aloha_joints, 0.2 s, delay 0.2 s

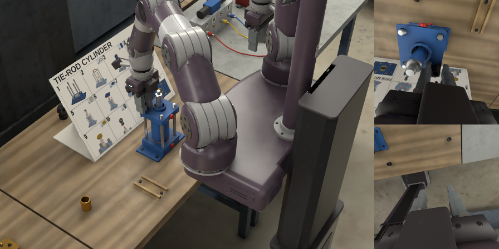R joints 46 3 32 121 0 24 -45, 247 -381 299, -1 1 -100, 0 -100 -1, 46. L joints -32 49 22 78 0 31 -152, 444 -49 173, 0 0 -100, 6 100 0, 25. Torso joints 885. Base. Camera -432 974 1321, 42 -60 -67, -82 -57 0
[-0.553, 0.853, 0.385, 1.363, 0.004, 0.543, -2.657, 0.27, 0.798, 0.055, 0.556, 2.117, -0.003, 0.423, -0.793, 0.49, 0.885, 0.000, 0.000, 0.000]

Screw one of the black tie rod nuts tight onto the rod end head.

[-0.553, 0.844, 0.393, 1.370, 0.005, 0.529, -2.018, 0.27, 0.798, 0.055, 0.556, 2.117, -0.003, 0.423, -0.793, 0.49, 0.885, 0.000, 0.000, 0.000]
